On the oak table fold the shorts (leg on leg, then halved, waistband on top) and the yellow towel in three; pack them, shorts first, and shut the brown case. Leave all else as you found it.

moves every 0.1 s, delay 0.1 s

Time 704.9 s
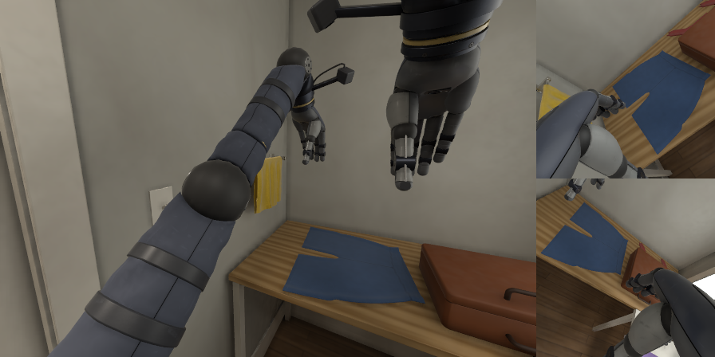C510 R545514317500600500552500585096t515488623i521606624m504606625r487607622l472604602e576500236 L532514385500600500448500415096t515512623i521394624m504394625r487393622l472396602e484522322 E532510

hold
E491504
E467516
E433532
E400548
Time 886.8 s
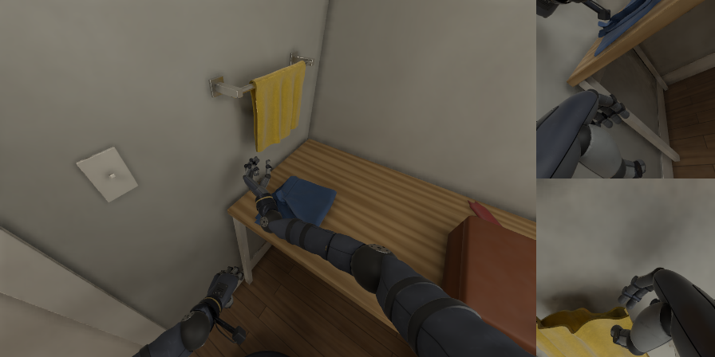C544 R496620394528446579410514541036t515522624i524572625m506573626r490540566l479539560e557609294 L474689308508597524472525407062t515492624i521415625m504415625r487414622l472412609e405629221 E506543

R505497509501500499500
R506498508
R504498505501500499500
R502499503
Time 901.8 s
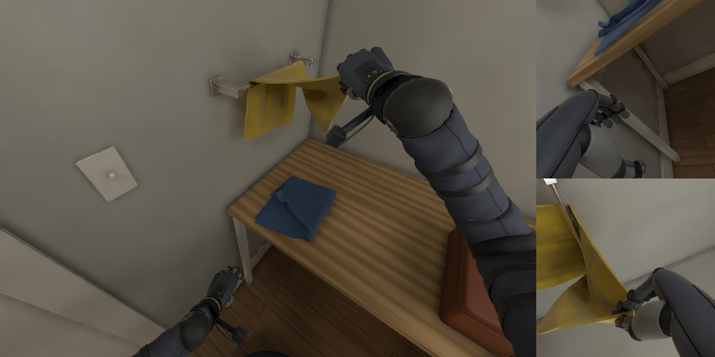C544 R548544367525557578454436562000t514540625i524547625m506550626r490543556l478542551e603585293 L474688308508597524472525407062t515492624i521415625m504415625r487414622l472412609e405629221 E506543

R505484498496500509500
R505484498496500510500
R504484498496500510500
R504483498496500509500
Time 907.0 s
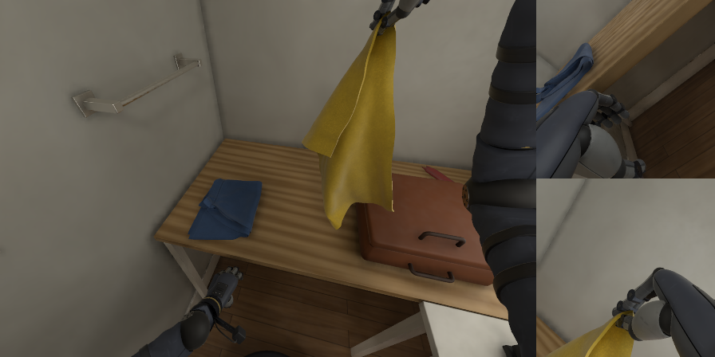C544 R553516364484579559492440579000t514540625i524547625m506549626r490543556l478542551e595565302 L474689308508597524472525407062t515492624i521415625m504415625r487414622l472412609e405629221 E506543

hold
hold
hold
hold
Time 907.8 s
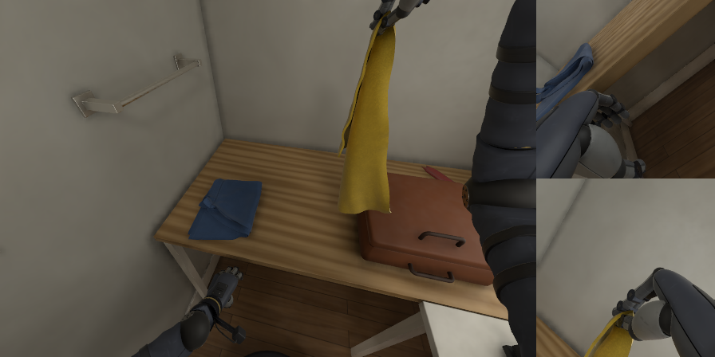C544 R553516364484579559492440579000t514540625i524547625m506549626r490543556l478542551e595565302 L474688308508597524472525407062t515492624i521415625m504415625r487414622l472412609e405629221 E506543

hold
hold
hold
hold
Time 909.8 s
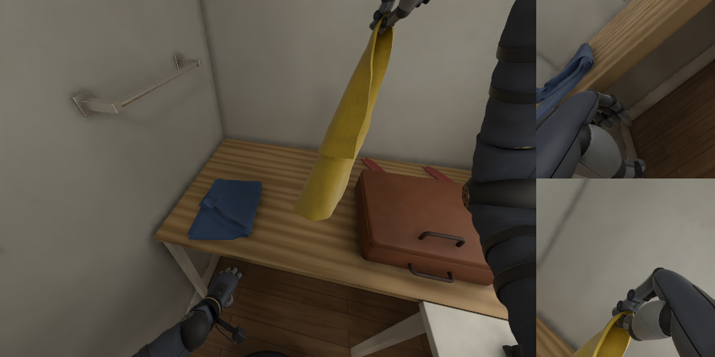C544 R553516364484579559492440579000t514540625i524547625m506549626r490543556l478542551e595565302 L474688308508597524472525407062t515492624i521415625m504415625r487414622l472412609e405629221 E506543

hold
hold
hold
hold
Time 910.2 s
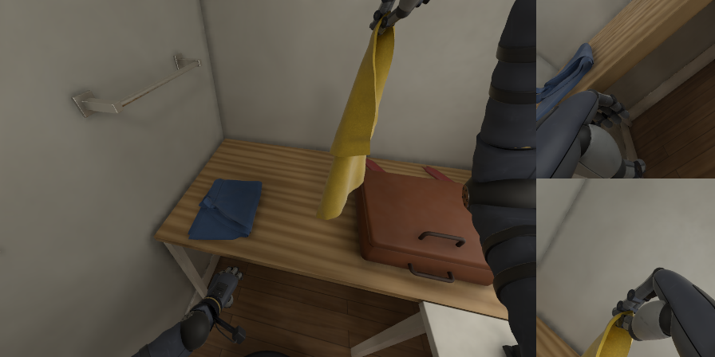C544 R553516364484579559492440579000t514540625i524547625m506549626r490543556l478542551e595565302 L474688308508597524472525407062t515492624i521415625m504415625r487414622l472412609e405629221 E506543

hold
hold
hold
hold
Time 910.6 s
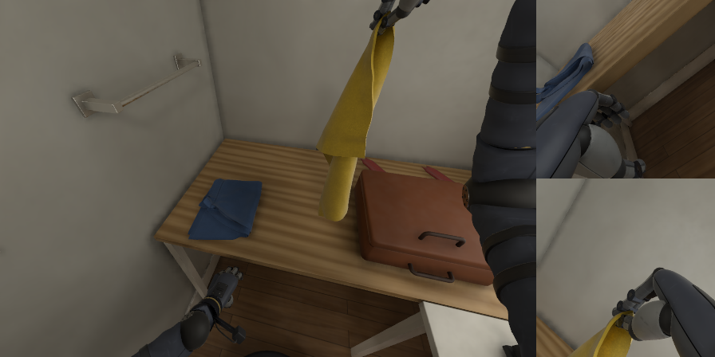C544 R553516364484579559492440579000t514540625i524547625m506549626r490543556l478542551e595565302 L474688308508597524472525407062t515492624i521415625m504415625r487414622l472412609e405629221 E506543

hold
hold
hold
hold
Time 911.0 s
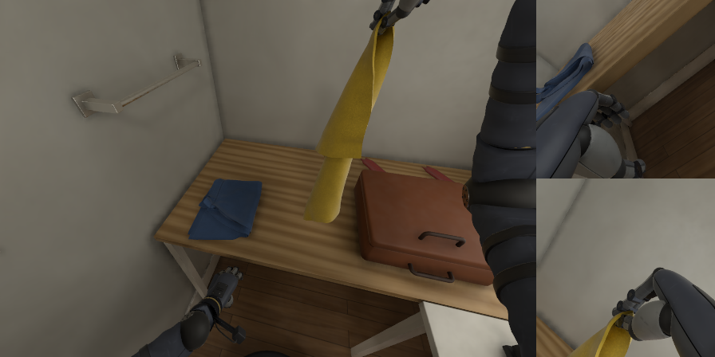C544 R553516364484579559492440579000t514540625i524547625m506549626r490543556l478542551e595565302 L474688308508597524472525407062t515492624i521415625m504415625r487414622l472412609e405629221 E506543

hold
hold
hold
hold
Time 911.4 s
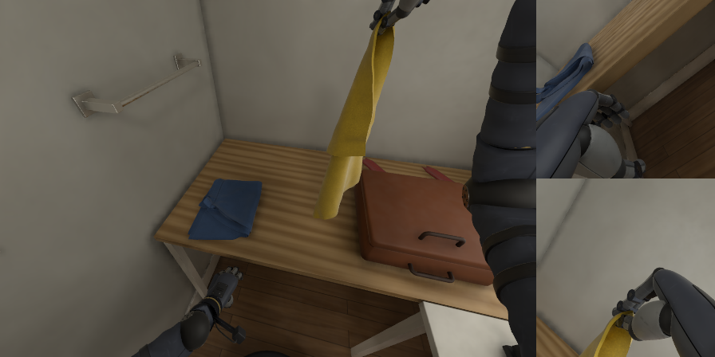C544 R553516364484579559492440579000t514540625i524547625m506549626r490543556l478542551e595565302 L474688308508597524472525407062t515492624i521415625m504415625r487414622l472412609e405629221 E506543

hold
hold
hold
hold
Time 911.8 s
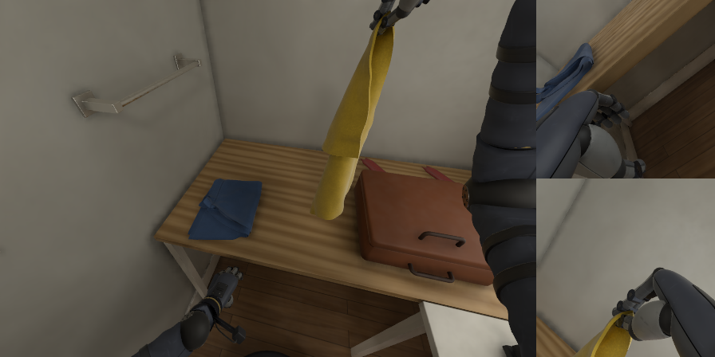C544 R553516364484579559492440579000t514540625i524547625m506549626r490543556l478542551e595565302 L474688308508597524472525407062t515492624i521415625m504415625r487414622l472412609e405629221 E506543

hold
hold
hold
hold
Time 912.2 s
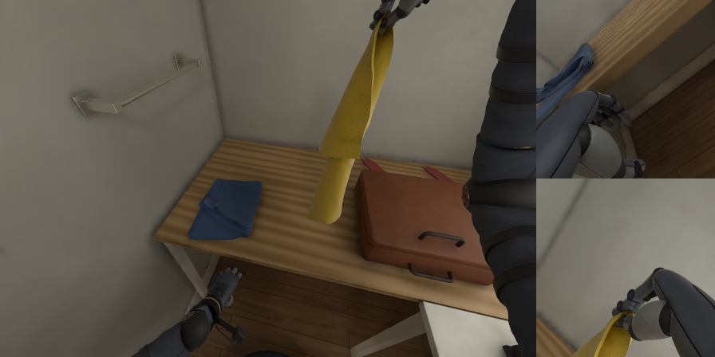C544 R553516364484579559492440579000t514540625i524547625m506549626r490543556l478542551e595565302 L474688308508597524472525407062t515492624i521415625m504415625r487414622l472412609e405629221 E506543

hold
hold
hold
hold
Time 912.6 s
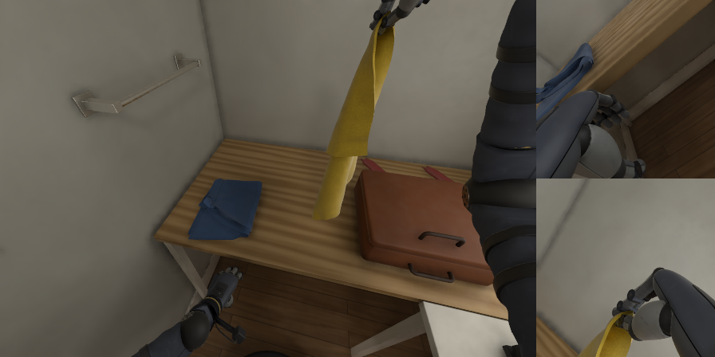C544 R553516364484579559492440579000t514540625i524547625m506549626r490543556l478542551e595565302 L474688308508597524472525407062t515492624i521415625m504415625r487414622l472412609e405629221 E506543

hold
hold
hold
hold
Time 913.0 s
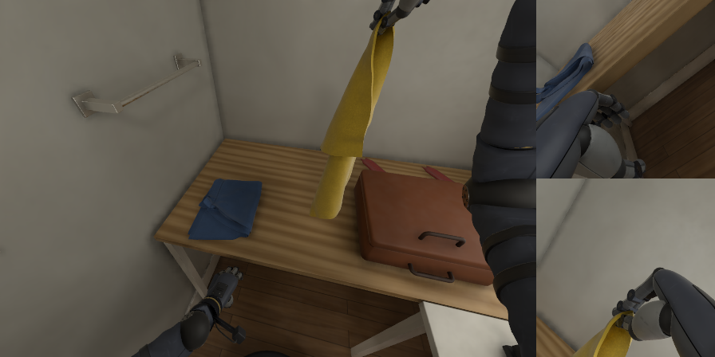C544 R553516364484579559492440579000t514540625i524547625m506549626r490543556l478542551e595565302 L474688308508597524472525407062t515492624i521415625m504415625r487414622l472412609e405629221 E506543

hold
hold
hold
hold
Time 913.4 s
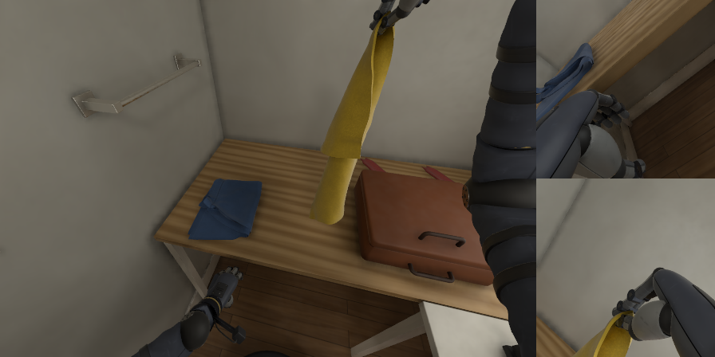C544 R553516364484579559492440579000t514540625i524547625m506549626r490543556l478542551e595565302 L474688308508597524472525407062t515492624i521415625m504415625r487414622l472412609e405629221 E506543

hold
hold
hold
hold
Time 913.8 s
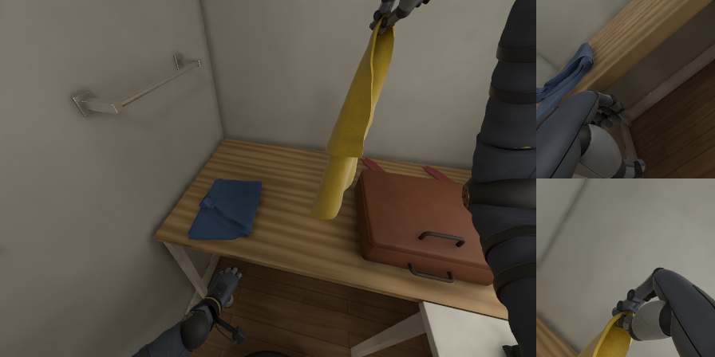C544 R553516364484579559492440579000t514540625i524547625m506549626r490543556l478542551e595565302 L474688308508597524472525407062t515492624i521415625m504415625r487414622l472412609e405629221 E506543

hold
hold
hold
hold
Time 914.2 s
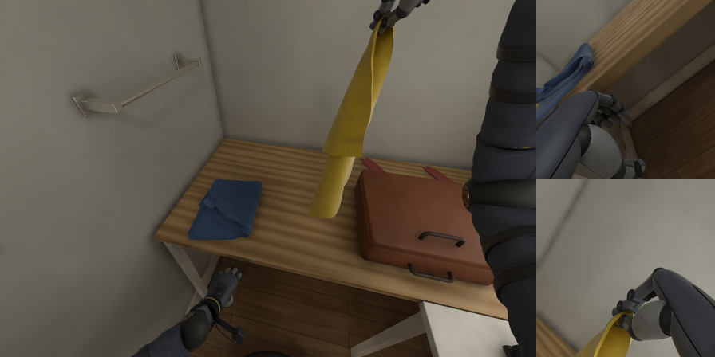C544 R553516364484579559492440579000t514540625i524547625m506549626r490543556l478542551e595565302 L474688308508597524472525407062t515492624i521415625m504415625r487414622l472412609e405629221 E506543

hold
hold
hold
hold
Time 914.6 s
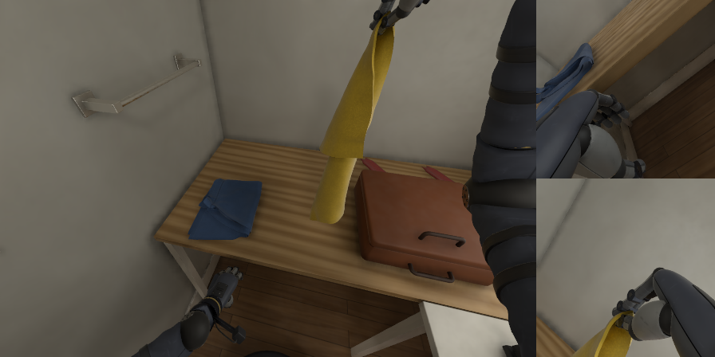C544 R553516364484579559492440579000t514540625i524547625m506549626r490543556l478542551e595565302 L474688308508597524472525407062t515492624i521415625m504415625r487414622l472412609e405629221 E506543

hold
hold
hold
hold
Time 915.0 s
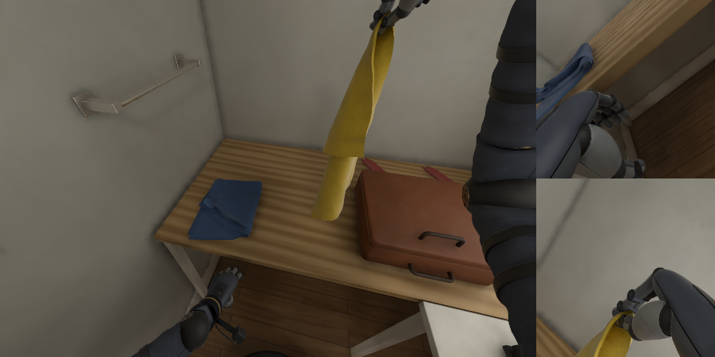C544 R553516364484579559492440579000t514540625i524548625m506549626r490543556l478542551e595565302 L474688308508597524472525407062t515492624i521415625m504415625r487414622l472412609e405629221 E506543

hold
hold
hold
hold
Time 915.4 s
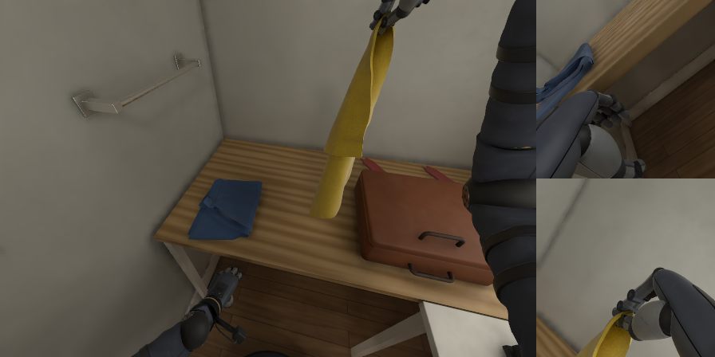C544 R553516364484579559492440579000t514540625i524548625m506549626r490543556l478542551e595565302 L474688308508597524472525407062t515492624i521415625m504415625r487414622l472412609e405629221 E506543

hold
hold
hold
hold
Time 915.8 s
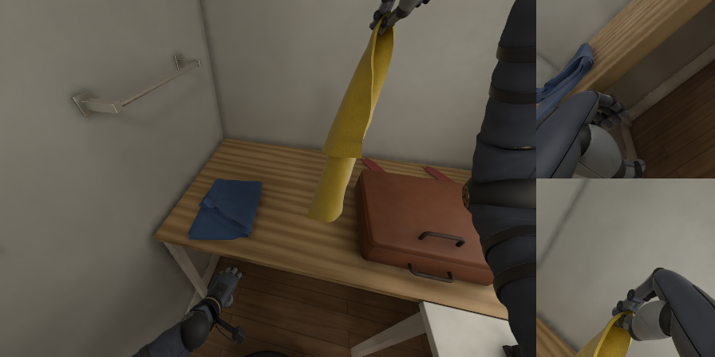C544 R553516364484579559492440579000t514540625i524548625m506549626r490543556l478542551e595565302 L474688308508597524472525407062t515492624i521415625m504415625r487414622l472412609e405629221 E506543

hold
hold
hold
hold
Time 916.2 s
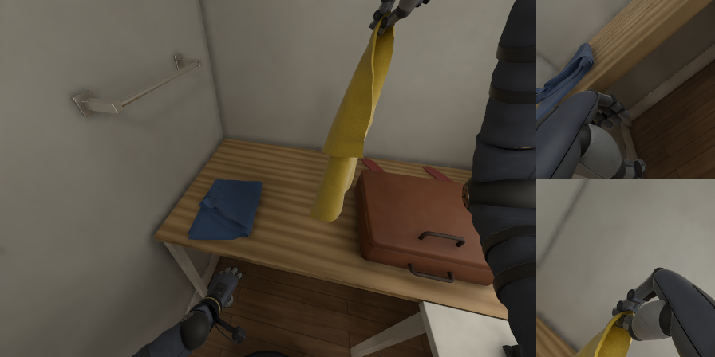C544 R553516364484579559492440579000t514540625i524548625m506549626r490543556l478542551e595565302 L474688308508597524472525407062t515492624i521415625m504415625r487414622l472412609e405629221 E506543

hold
hold
hold
hold
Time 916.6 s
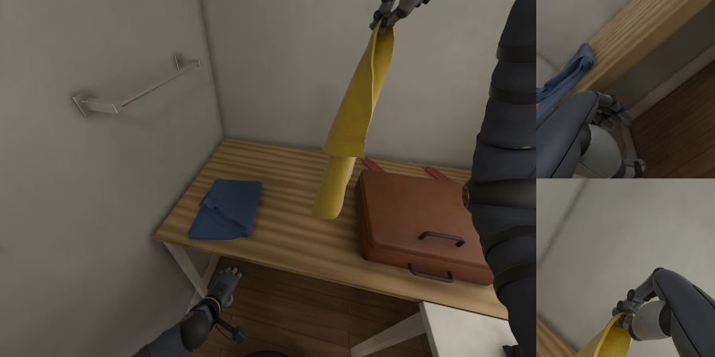C544 R553516364484579559492440579000t514540625i524548625m506549626r490543556l478542551e595565302 L474688308508597524472525407062t515492624i521415625m504415625r487414622l472412609e405629221 E506543

hold
hold
hold
hold
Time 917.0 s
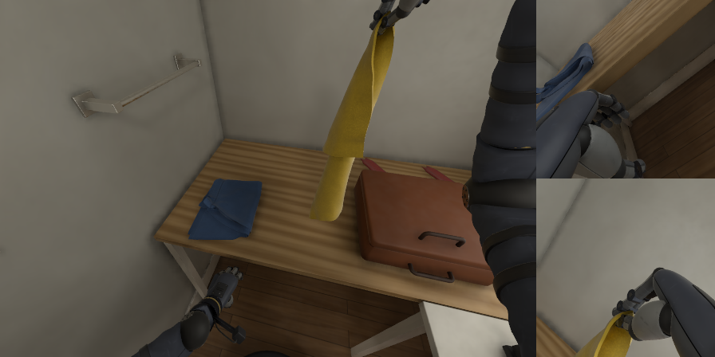C544 R553516364484579559492440579000t514540625i524548625m506549626r490543556l478542551e595565302 L474688308508597524472525407062t515492624i521415625m504415625r487414622l472412609e405629221 E506543

hold
hold
hold
hold
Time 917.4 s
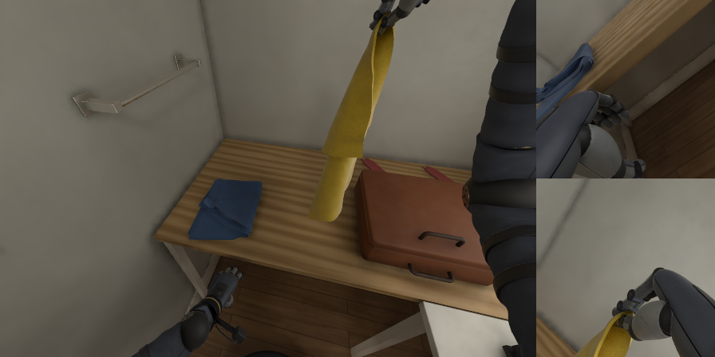C544 R553516364484579559492440579000t514540625i524548625m506549626r490543556l478542551e595565302 L474688308508597524472525407062t515492624i521415625m504415625r487414622l472412609e405629221 E506543

hold
hold
hold
hold
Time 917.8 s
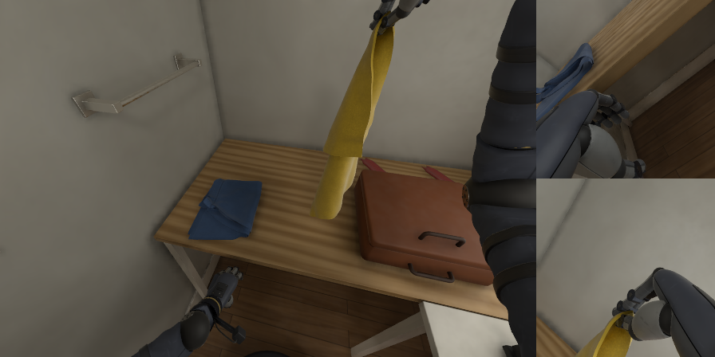C544 R553516364484579559492440579000t514540625i524548625m506549626r490543556l478542551e595565302 L474688308508597524472525407062t515492624i521415625m504415625r487414622l472412609e405629221 E506543

hold
hold
hold
hold
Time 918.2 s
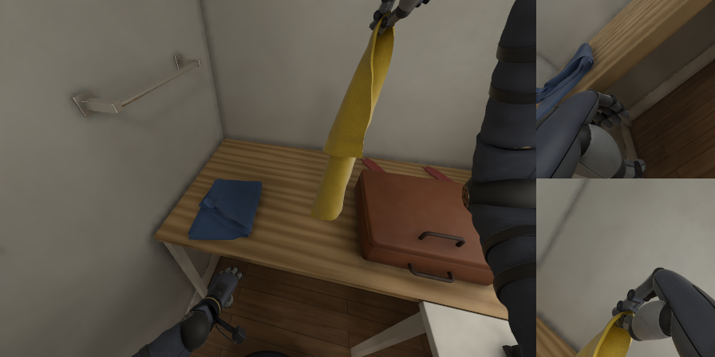C544 R553516364484579559492440579000t514540625i524548625m506549626r490543556l478542551e595565302 L474688308508597524472525407062t515492624i521415625m504415625r487414622l472412609e405629221 E506543

hold
hold
hold
hold
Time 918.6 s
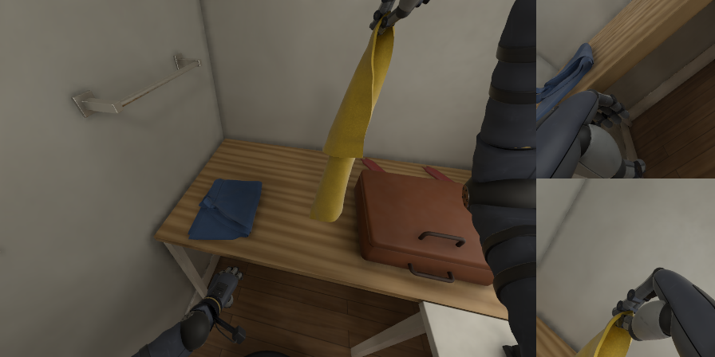C544 R553516364484579559492440579000t514540625i524548625m506549626r490543556l478542551e595565302 L474688308508597524472525407062t515492624i521415625m504415625r487414622l472412609e405629221 E506543

hold
hold
hold
hold
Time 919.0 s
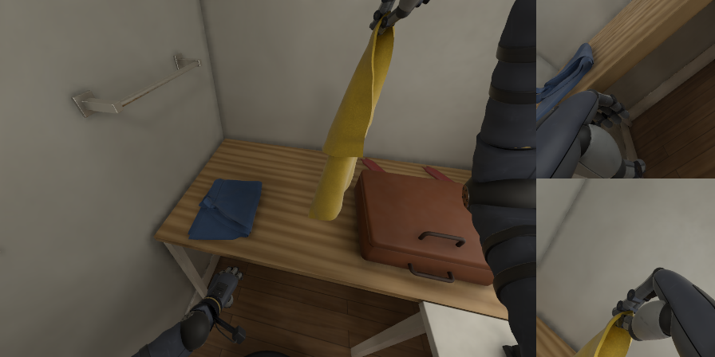C544 R553516364484579559492440579000t514540625i524548625m506549626r490543556l478542551e595565302 L474688308508597524472525407062t515492624i521415625m504415625r487414622l472412609e405629221 E506543

hold
hold
hold
hold
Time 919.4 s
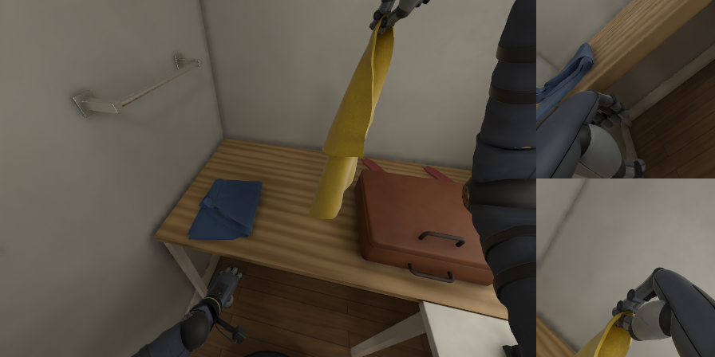C544 R553516364484579559492440579000t514540625i524548625m506549626r490543556l478542551e595565302 L474688308508597524472525407062t515492624i521415625m504415625r487414622l472412609e405629221 E506543

hold
hold
hold
hold
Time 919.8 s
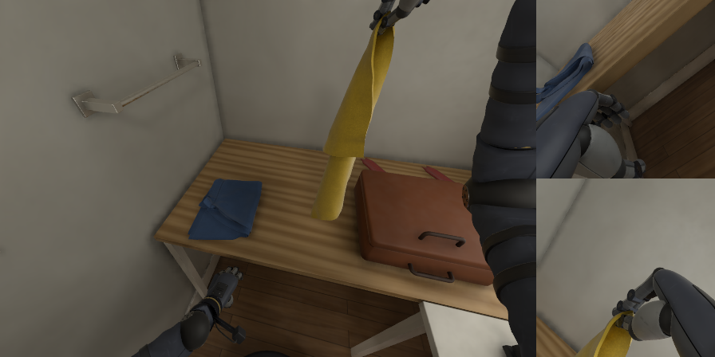C544 R553516364484579559492440579000t514540625i524548625m506549626r490543556l478542551e595565302 L474688308508597524472525407062t515492624i521415625m504415625r487414622l472412609e405629221 E506543

hold
hold
hold
hold
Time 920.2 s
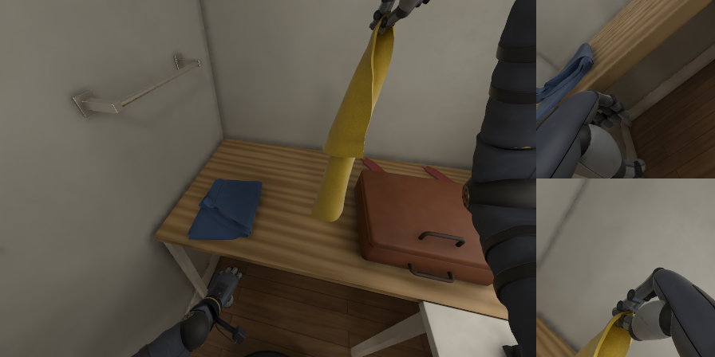C544 R553516364484579559492440579000t514540625i524548625m506549626r490543556l478542551e595565302 L474688308508597524472525407062t515492624i521415625m504415625r487414622l472412609e405629221 E506543

hold
hold
hold
hold
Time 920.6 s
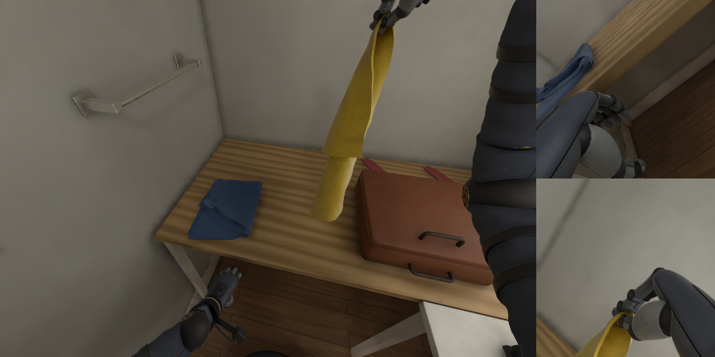C544 R553516364484579559492440579000t514540625i524548625m506549626r490543556l478542551e595565302 L474688308508597524472525407062t515492624i521415625m504415625r487414622l472412609e405629221 E506543

hold
hold
hold
hold
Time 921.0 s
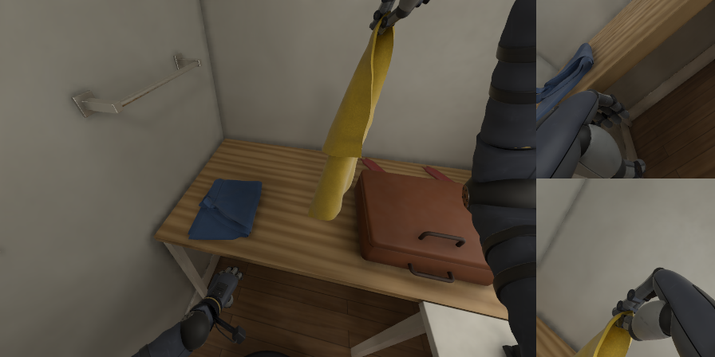C544 R553516364484579559492440579000t514540625i524548625m506549626r490543556l478542551e595565302 L474688308508597524472525407062t515492624i521415625m504415625r487414622l472412609e405629221 E506543

hold
hold
hold
hold
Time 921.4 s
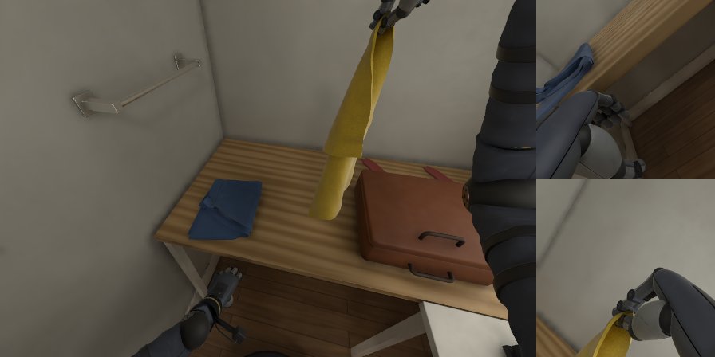C544 R553516364484579559492440579000t514540625i524548625m506549626r490543556l478542551e595565302 L474688308508597524472525407062t515492624i521415625m504415625r487414622l472412609e405629221 E506543

hold
hold
hold
hold
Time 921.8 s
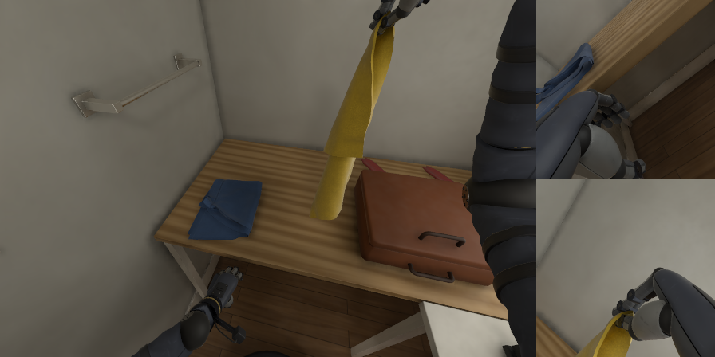C544 R553516364484579559492440579000t514540625i524548625m506549626r490543556l478542551e595565302 L474688308508597524472525407062t515492624i521415625m504415625r487414622l472412609e405629221 E506543

hold
hold
hold
hold
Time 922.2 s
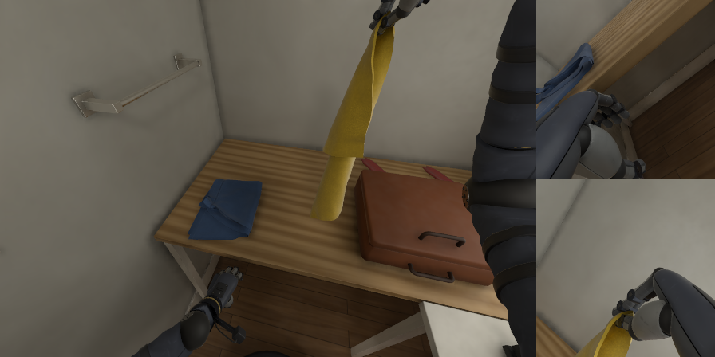C544 R553516364484579559492440579000t514540625i524548625m506549626r490543556l478542551e595565302 L474688308508597524472525407062t515492624i521415625m504415625r487414622l472412609e405629221 E506543

hold
hold
hold
hold
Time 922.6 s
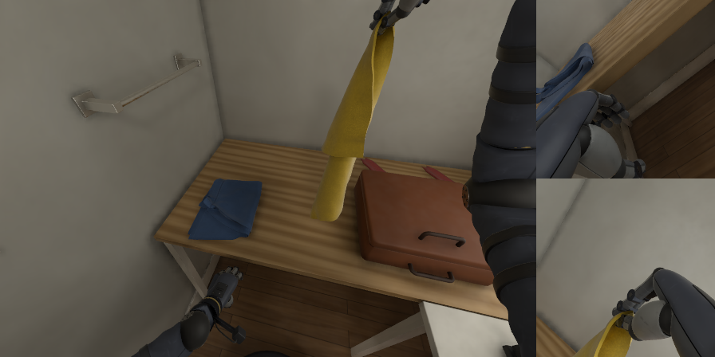C544 R553516364484579559492440579000t514540625i524548625m506549626r490543556l478542551e595565302 L474688308508597524472525407062t515492624i521415625m504415625r487414622l472412609e405629221 E506543

hold
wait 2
R501502501 L499499500500499499500
R503504504500501499500 L499497499500499498500m500499500l500499500
R506508508500501498500 L498493498501498496500
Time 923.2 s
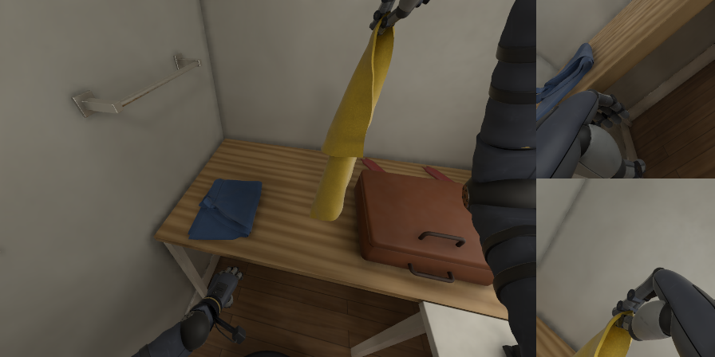C544 R553517364484579559492440579000t514540625i524548625m506549626r490543556l478542551e595565302 L474688308508597524473525407062t515492624i521415625m504415625r487414622l472412609e405628221 E506543

R508511511500502497500 L496490498502497494500t500501500i500499500r500499500
R510514513501503497500 L495489497502496493500
R510516514501503497500 L495487498502495492500t500501500i500499500m500499500r500499500
R508518514500502496500 L495487498502495491500
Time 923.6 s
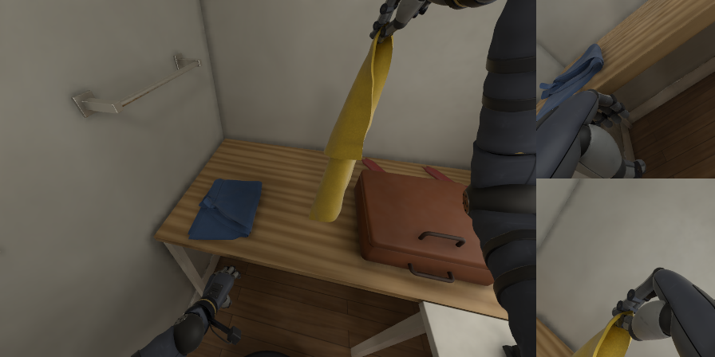C544 R557522369489579560492439579000t514540625i524548625m506549626r490543556l478542551e597569301 L472684307516595527479530407063t515492624i521414625m504414625r487413622l472411609e404626215 E506543

R506518513500503496500 L495487498502495491500t500501500i500499500r500499500l500499500
R505517512501503496500 L495487498502495491500
R504517510501503496500 L495487498501495491500t500501500i500499500m500499500r500499500
R503517507501503496500 L496487499502495492500t500501500
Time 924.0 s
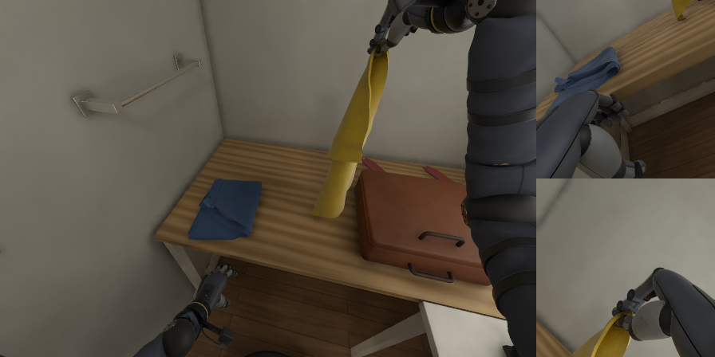C544 R559529375496580560491440579000t514540625i524548625m506549626r490543556l478542551e598574299 L471678306526591531491534407065t515493624i521413625m504413625r487413622l472410609e404624209 E506543

R502517505501503496500 L496487499502495492500t500501500i500499500m500499500r500499500l501499500
R500517504500502496500 L496487499502495491500t500501500
R499517502500502497500 L497486500502495491500t500501500i500499500m500499500
R497517500500502497500 L497487500502495491500
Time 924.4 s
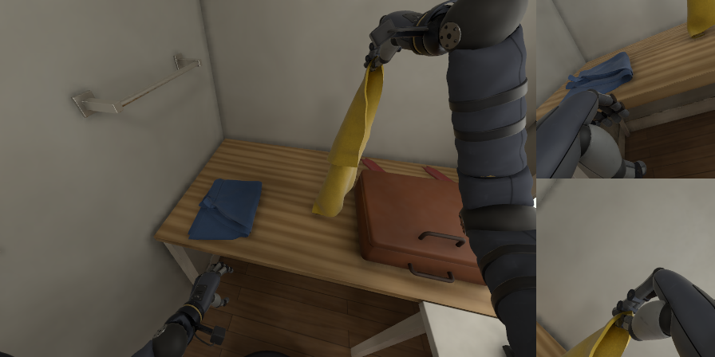C544 R560537377503579561491440579000t514540625i524548625m506549626r490543556l478542551e599578298 L469672306535587535502537407067t515494624i521412625m504412625r487412622l473410609e407622202 E506543

R495518499500502496500 L496487501502495491500t500501500r500499500
R492519498500502496500 L496487501502495491500
R490519498500502497500 L497486501502495492500t500501500i500499500m500499500l499498499
R487519497499502497500 L497486502502495492500
